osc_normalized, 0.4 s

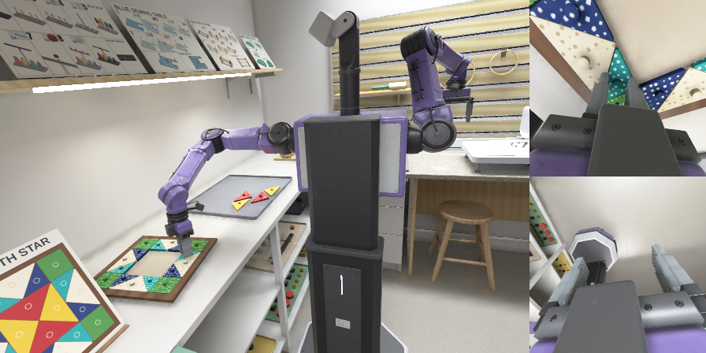R 474 -346 323, 0 0 -100, 0 -100 0, 94. L -266 507 32, 0 0 -100, 47 88 0, 27. Base. Camera -934 -142 564, 86 41 -32, 40 -91 -11

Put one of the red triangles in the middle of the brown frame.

[0.000, 0.000, 0.000, 0.000, 0.000, 0.000, -1.00, 0.000, 0.000, 0.068, 0.000, 0.000, 0.000, 0.33, 0.000, 0.000, 0.000]
